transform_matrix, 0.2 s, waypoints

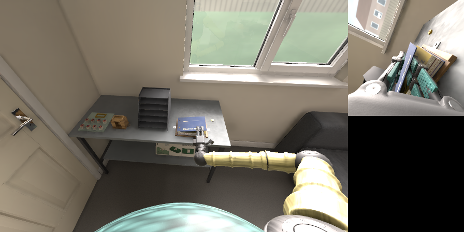R 731 -326 70, 95 -30 0, -5 -16 -99, 16. Base. Head -11 43. Camera 132 -17 808, 72 -14 -68, -19 -98 0
matrix: -0.294 -0.053 0.954 0.731 -0.941 -0.160 -0.299 -0.326 0.169 -0.986 -0.003 0.070; gripper: 0.016
base: 0.000 0.000 0.000
head: -0.194 0.750

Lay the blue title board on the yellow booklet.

matrix: -0.297 -0.053 0.953 0.729 -0.940 -0.161 -0.302 -0.326 0.169 -0.986 -0.002 0.071
